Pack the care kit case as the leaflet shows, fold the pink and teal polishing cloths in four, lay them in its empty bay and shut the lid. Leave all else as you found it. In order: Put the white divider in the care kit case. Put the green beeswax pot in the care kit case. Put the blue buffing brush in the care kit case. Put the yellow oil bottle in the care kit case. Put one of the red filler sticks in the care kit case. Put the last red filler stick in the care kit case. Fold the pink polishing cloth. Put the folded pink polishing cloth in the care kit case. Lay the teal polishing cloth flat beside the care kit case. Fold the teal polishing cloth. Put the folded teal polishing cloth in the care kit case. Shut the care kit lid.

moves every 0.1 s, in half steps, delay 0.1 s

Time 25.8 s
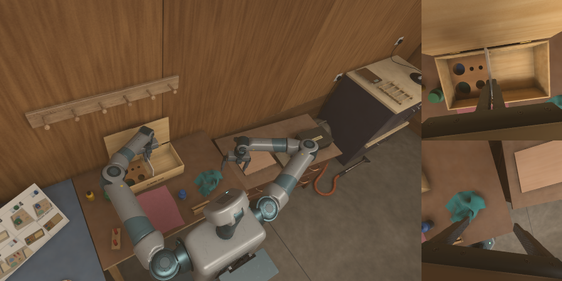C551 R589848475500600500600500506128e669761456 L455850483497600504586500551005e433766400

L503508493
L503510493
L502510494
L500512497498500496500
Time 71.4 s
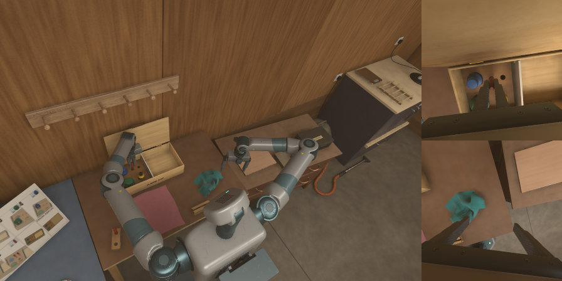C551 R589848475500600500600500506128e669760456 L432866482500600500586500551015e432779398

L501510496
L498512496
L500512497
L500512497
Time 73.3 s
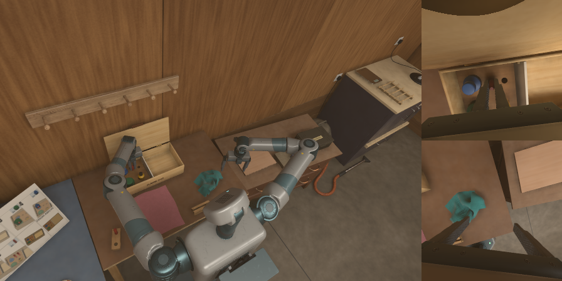C551 R589848475500600500600500506128e669760456 L432874482500600500586500551015e433784399

hold
hold
L498498496500500500519
hold
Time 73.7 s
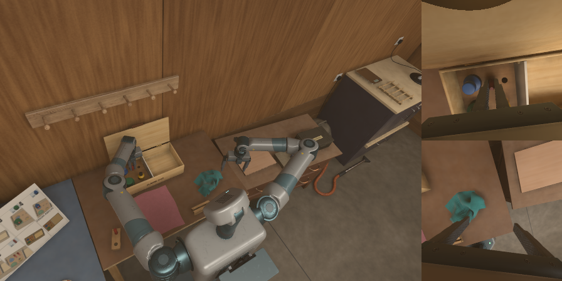C551 R589848475500600500600500506128e669760456 L432874481500600500586500551015e433784398

hold
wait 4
L501484496
L501466496e499476502
L500438497
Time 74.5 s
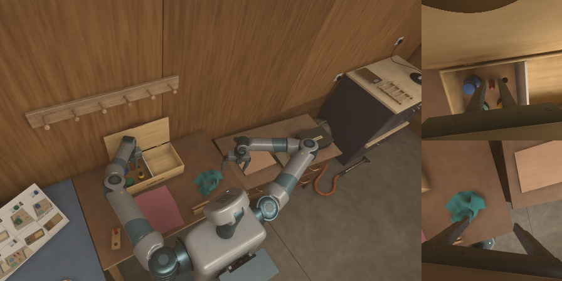C551 R589848475500600500600500506128e669760456 L432874481500600500586500551034e433784398

L501416493
L500404472
L497406443
L493436401e412448421
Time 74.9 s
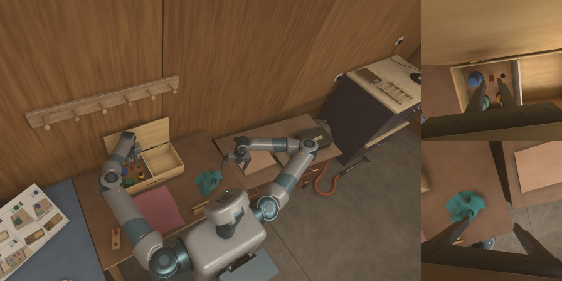C551 R589848475500600500600500506128e669760456 L432864481500600500586500551034e429776396

Re493496505 L491470369e403462398
L491496346e400478382
Re495494503 L492506339e408486379
Re497504503 L492506339e420490376
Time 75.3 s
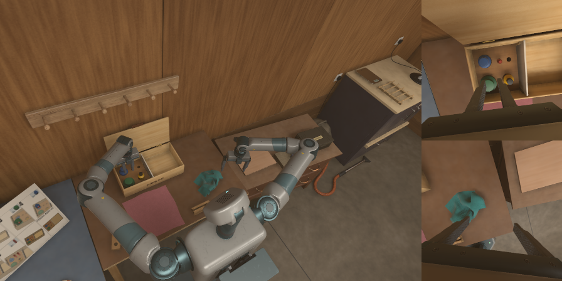C551 R589848475500600500600500506128e669760456 L431854462499600501586500551034e413768380

L492508339e429494375
L492506339e437496374
L490508337e445496371
L490508337
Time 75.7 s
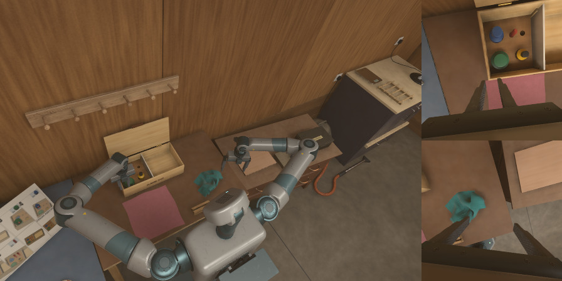C551 R589848475500600500600500506128e669760456 L430855435499600501586500551034e399766358

L490510337
L492506339
L492508342
L493508350e485506369
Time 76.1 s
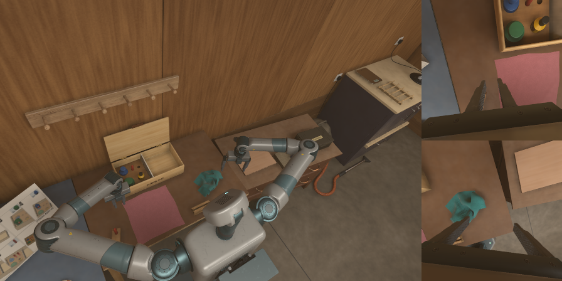C551 R588848475500600500600500506128e670761456 L428856408500600501586500551034e392766334

L493508366
L495504398
L497504431
L499500463
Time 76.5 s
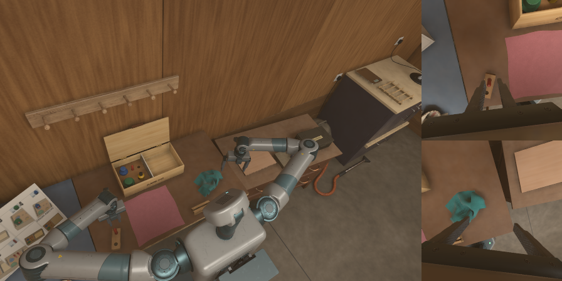C551 R588848475500600500600500506128e669760456 L427857385500600501586500551034e390767312

hold
hold
hold
hold
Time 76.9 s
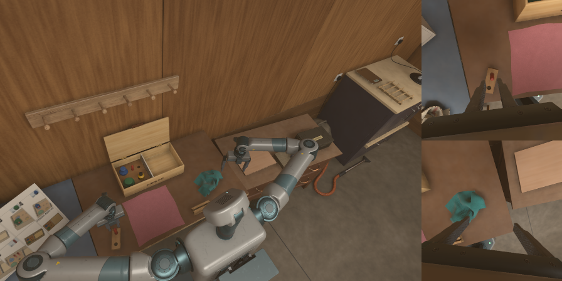C551 R588848475500600500600500506128e669760456 L426858381500600500586500551034e390768307

hold
L501500498
hold
L503502500
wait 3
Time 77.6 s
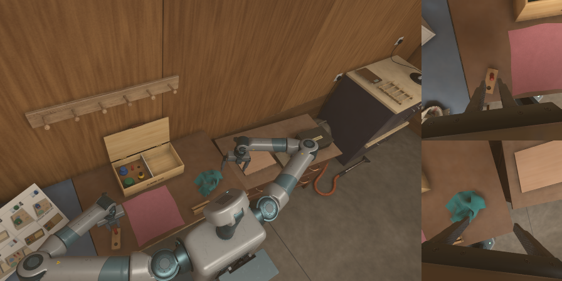C551 R588848475500600500600500506128e669760456 L427858381500600500586500551034e390768308

L500510500
L500524500
L500540500
L501550498
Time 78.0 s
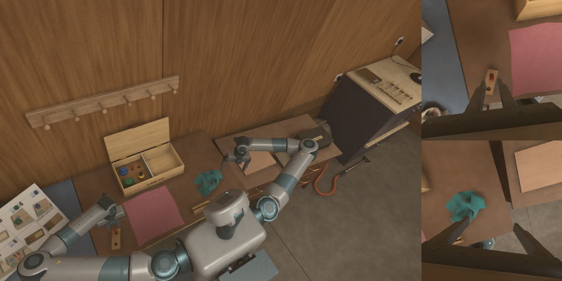C551 R588848475500600500600500506128e669760456 L427861381500600500586500551034e390768308

L501554498
L501554498
L500546497
L501538498e500514513
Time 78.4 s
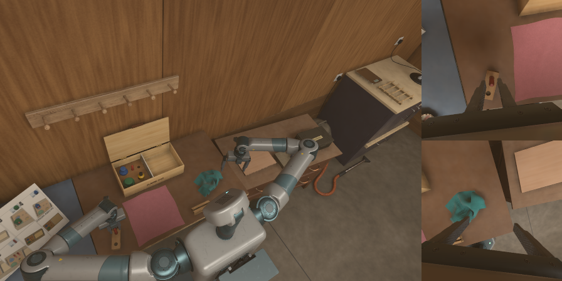C551 R588848475500600500600500506128e669760456 L427870381500600500586500551034e390772310

L501522498e500504510
L501510498
hold
hold
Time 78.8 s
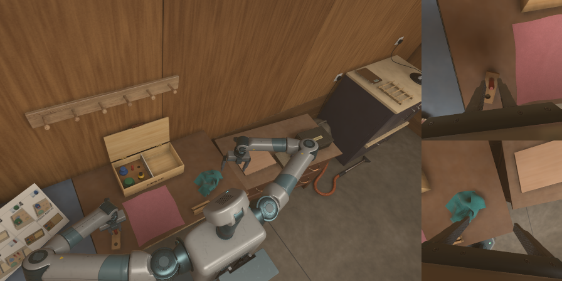C551 R588848475500600500600500506128e669760456 L427874381500600500586500551034e390774312

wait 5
L498496499500500500476
hold
hold
L501500498
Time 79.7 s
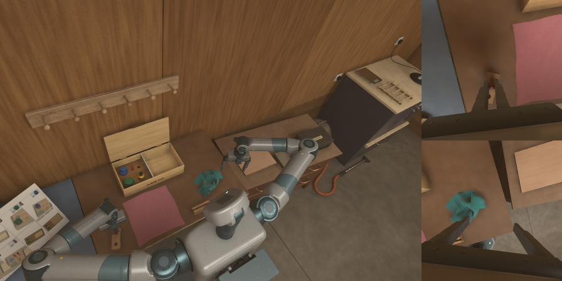C551 R588848475500600500600500506128e669760456 L426874381500600500586500551015e390774312

hold
L501500498502500501494
L501498498502500501504
hold
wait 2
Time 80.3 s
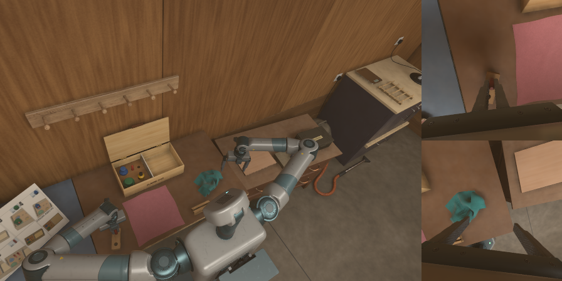C551 R588848475500600500600500506128e669760456 L427874381500600500586500551015e390774312

hold
L501486498
L500470497
L500444497
L501420498
L502396501
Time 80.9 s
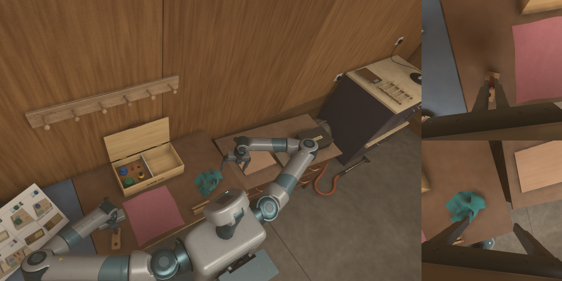C551 R588848475500600500600500506128e669760456 L426870381500600500586500551015e390772310

L503382505e500450487
L504384529e500448518
L509398562e500450557
L516434598e502462602
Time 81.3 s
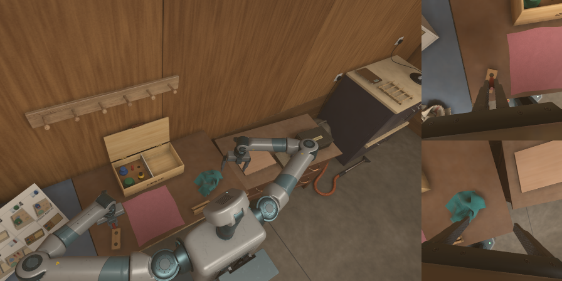C551 R588848475500600500600500506128e669760456 L427851382499600501586500551015e390765308

L518466623e508472630
L520490637e514484641
L519498642e523492643
L520500640e530498638
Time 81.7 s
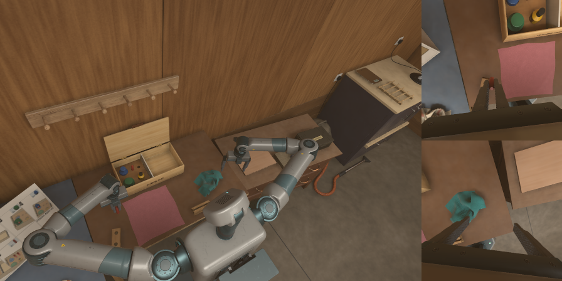C551 R588848475500600500600500506128e669760456 L429843402500600500586500551015e391759327

L520500640e536500633
L522500641e543506631
L522502641e552506630
L519502642e557510624
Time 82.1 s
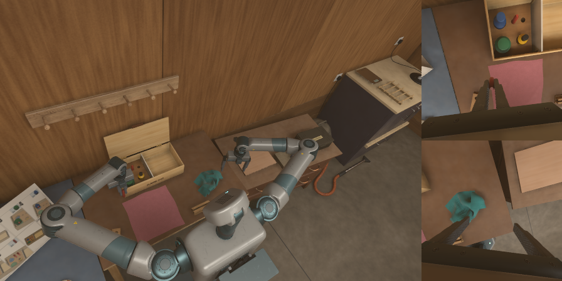C551 R588848475500600500600500506128e669760456 L433843426500600499586500551015e397759351

L519502642e565510623
L517500640503500500500
L519500642
L517500640
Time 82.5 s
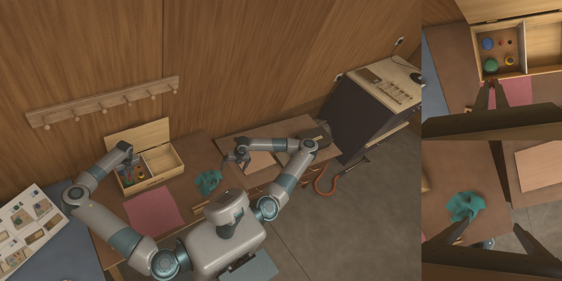C551 R589848475500600500600500506128e669760456 L436844451500600499586500551015e407760372

L519502639
L516510632
L514524619
L509546584e596544578
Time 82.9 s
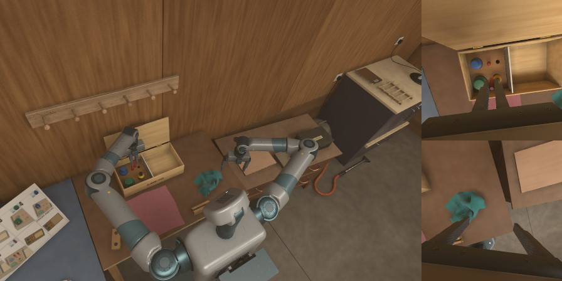C551 R589848475500600500600500506128e669760456 L440844475501600499586499551015e424765392

L503566547e566546549
L497578516
L496580502
L495568496
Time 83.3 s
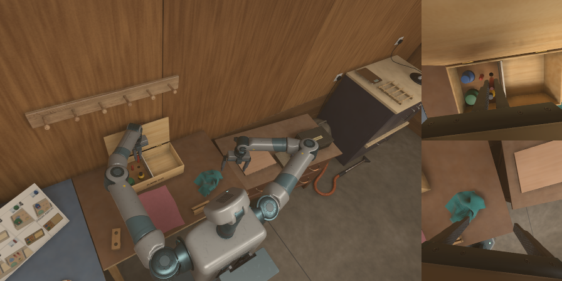C551 R589848475500600500600500506128e669760456 L441854487500600500586500551015e436772402

L498550496
L500526497
hold
hold
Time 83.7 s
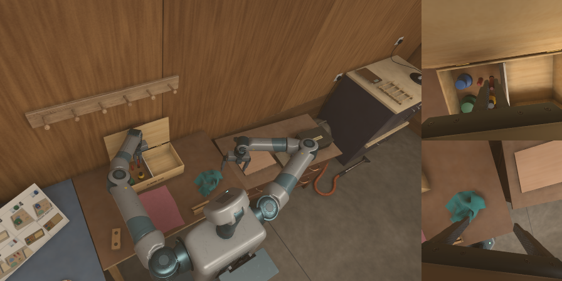C551 R589848475500600500600500507128e669760456 L441864487500600500586500551015e438778403

hold
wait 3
L499498494
hold
hold
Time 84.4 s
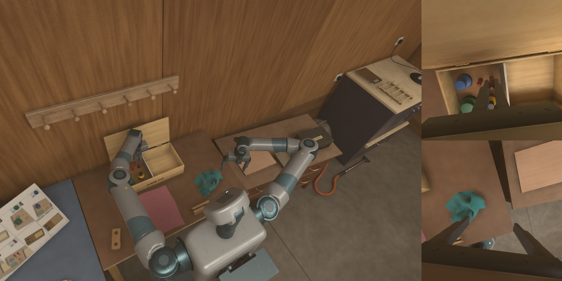C551 R589848475500600500600500506128e669760456 L441864487500600500586500551015e438778403

hold
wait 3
L501500496
L501506496
L501510496
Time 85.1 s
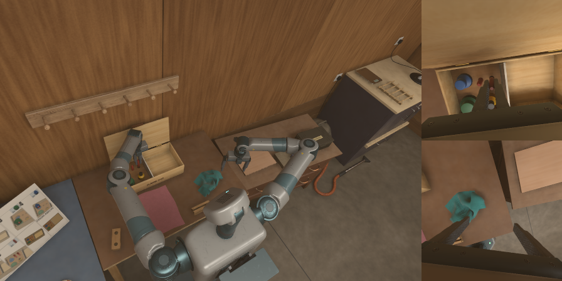C551 R589848475500600500600500506128e669760456 L441864486500600500586500551015e438778402

L498512496
L500510497
L500512497
L501512496
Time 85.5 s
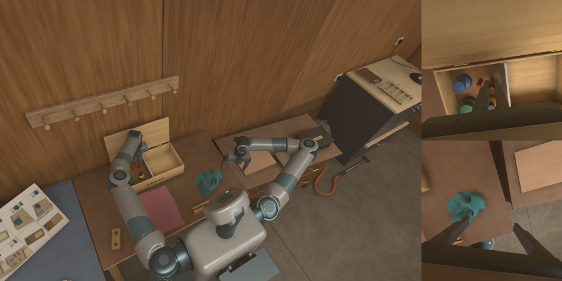C551 R589848475500600500600500506128e669760456 L441867487500600500586500551015e438780403

L499512494
L499510494
L498510496
L500510497
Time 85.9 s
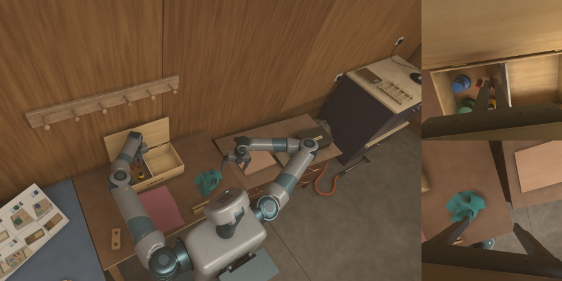C551 R589848475500600500600500506128e669760456 L441869486500600500586500551015e438781403

L500510497
L500512497
L500512497
L501512496
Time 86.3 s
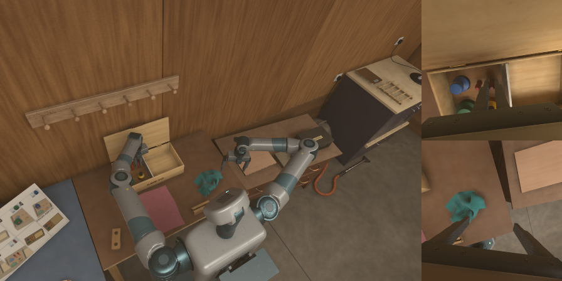C551 R589848475500600500600500506128e669760456 L441871486500600500586500551015e439783403

L501510496
L501508496
hold
L498500496
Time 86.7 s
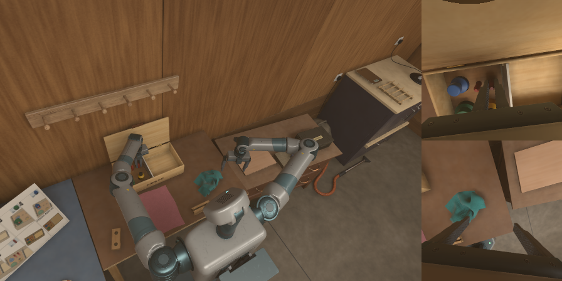C551 R589848475500600500600500506128e669760456 L441874486500600500586500551015e440784403

L498498496
hold
hold
L500498497500500500510
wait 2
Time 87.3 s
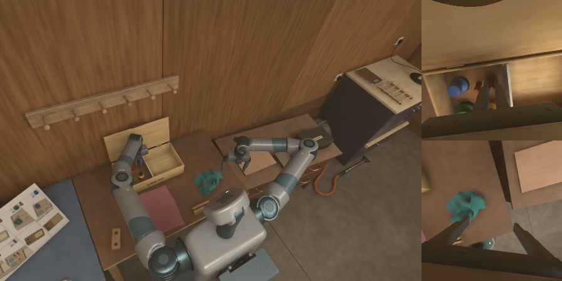C551 R589848475500600500600500506128e669760456 L441874486500600500586500551022e440785403

hold
hold
hold
hold
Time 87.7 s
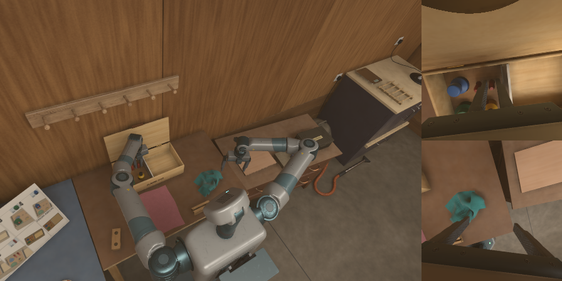C551 R589848475500600500600500506128e669760456 L441874487500600500586500551025e440785403

hold
hold
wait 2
R491500492500504500460 L501484496
R477504487500508500460 L499468494
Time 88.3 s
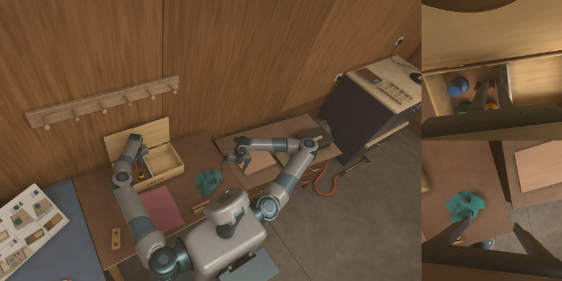C551 R589848475500600500600500506128e669760456 L441874487500600500586500551025e440785403

R455510473500516500460 L498442496e493464502
R434514464500522500460 L499420492500502500500
R413520452500532500460 L503406477500508500500
R398524445500538500460e388488568 L508404452500518500500
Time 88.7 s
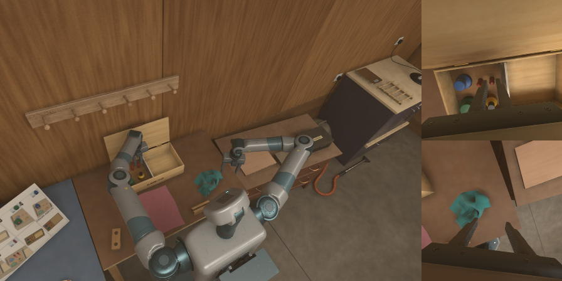C551 R581850471500600500600500496065e664759460 L441864486500600500586500550025e438779402

R392526440500540500500e379492569 L513432418500530500500
R393524441502538501500e370498562 L518464389498542499500
R393526441502538501500e369504556 L523488367498550499500
R389528440500540503500 L528500355498556499500
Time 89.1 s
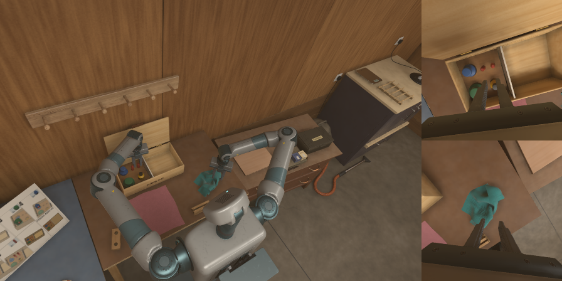C551 R563855462500600501597500474040e644758472 L443853473499600501594501534025e425769393

R387528439499542502500 L530500349498560499500e421486407
R386528438499542502500 L529504343497562497500e430490409
R383528438499542502500 L525508345497564497500e437494410
R383530438500542503500 L520516346498568499500e442502409
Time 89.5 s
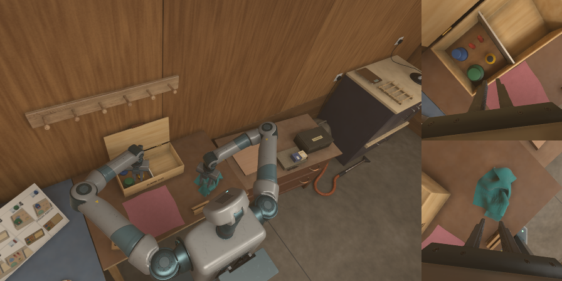C551 R543860452500600500587500451040e619760480 L448854448499600501600501499025e410766377

R384530437500542503500 L513528351498574499500e450510413
R386528438502544501500 L504540359498580499500e456516415
R386528438500544500500 L496552368497584500500
R384528439500542500500 L489558377497584500500
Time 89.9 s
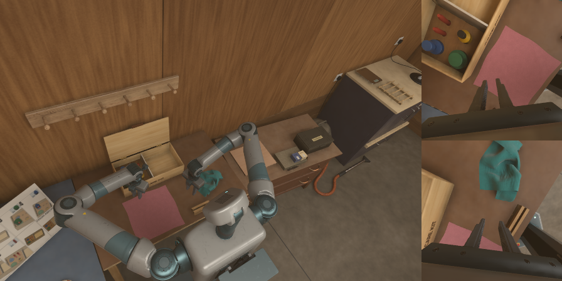C551 R523866441500600501572500431040e594766482 L449859423500600501590501457025e400766360

R392528443499538502500e380542477 L487558389497580500500
R405524449500534503500e395536474 L487554399498574499500
R428518459500528503500e422524478 L492542421498560499500
R450512472500520503500 L494528444500542500500
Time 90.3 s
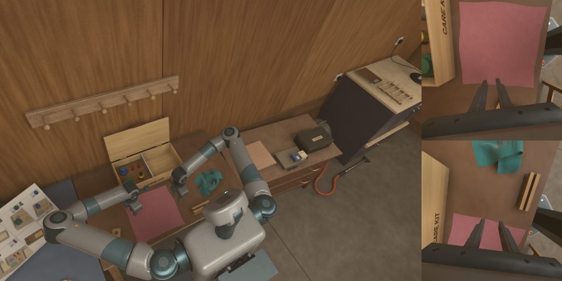C551 R505870432501600500555500416040e572773478 L447869405500600500561500421025e395771347

R474506484 L500516469500524500500
R489502494
hold
hold
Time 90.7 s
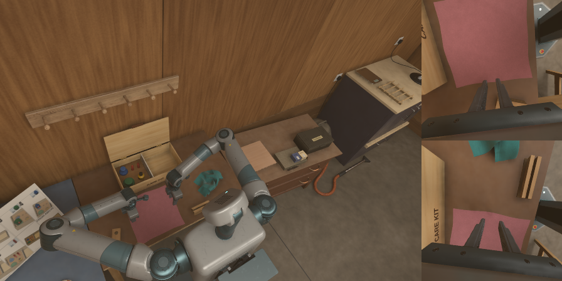C551 R500872429500600500549500413040e565775476 L446872399500600501549500413025e393772341

R503498500500500500500 L501498498
hold
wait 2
R504500501 L503498503
R506500502 L505498504
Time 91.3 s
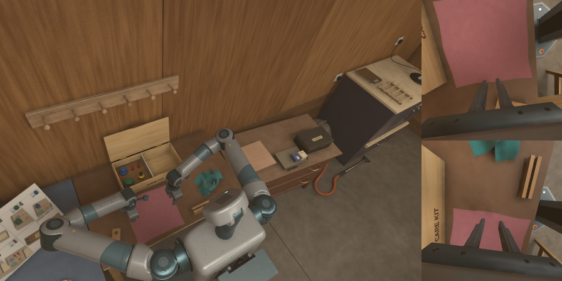C551 R500872429500600500549500413040e565775476 L446872399500600500549500413025e393772341

hold
hold
hold
hold
